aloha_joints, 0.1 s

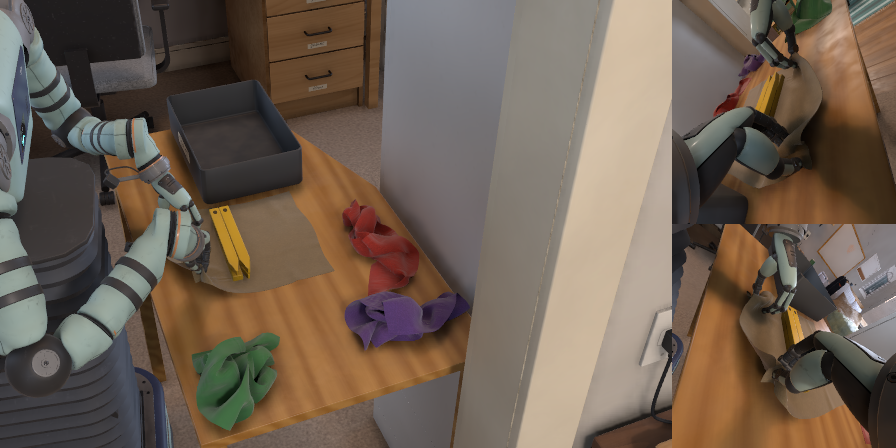R joints 14 45 -26 127 76 -78 8, 358 -148 835, 2 4 -100, 48 88 4, 0, tips 14 39 102, 18 47 105, 7 44 104. L joints 17 19 -47 125 38 -96 49, 331 7 812, 1 -1 -100, -77 64 -2, 25, tips 13 -21 104, 18 -58 105, 3 -59 105. Torso joints 255. Base. Camera 367 -1332 1877, 16 76 -63, 98 -20 0
[0.294, 0.334, -0.819, 2.186, 0.667, -1.680, 0.855, 0.31, 0.013, -0.021, 0.104, 0.018, -0.058, 0.105, 0.003, -0.059, 0.105, 0.237, 0.788, -0.451, 2.214, 1.332, -1.370, 0.143, 0.00, 0.014, 0.039, 0.102, 0.018, 0.047, 0.105, 0.007, 0.044, 0.104, 0.255, 0.000, 0.000, 0.000]

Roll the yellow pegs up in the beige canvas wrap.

[0.295, 0.335, -0.820, 2.182, 0.663, -1.673, 0.852, 0.01, 0.014, -0.038, 0.100, 0.018, -0.048, 0.102, 0.003, -0.053, 0.103, 0.238, 0.788, -0.451, 2.214, 1.332, -1.370, 0.143, 0.00, 0.018, 0.066, 0.085, 0.016, 0.025, 0.094, 0.004, 0.034, 0.099, 0.255, 0.000, 0.000, 0.000]
